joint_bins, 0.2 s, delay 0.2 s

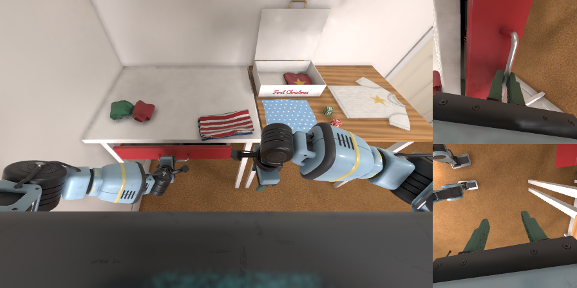R joints 74 38 -77 121 60 -95 -16, 370 -136 220, 3 0 -100, 100 7 3, 60. L joints 73 31 -114 81 -13 -52 29, 541 206 37, 80 0 -61, -61 0 -80, 10. Torso joints 470. Base. Head 0 55. Camera 146 0 737, 57 0 -82, 0 -100 0

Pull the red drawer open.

128 128 128 128 128 128 128 139 125 131 127 137 124 121 129 0 128 128 128 128 128 128
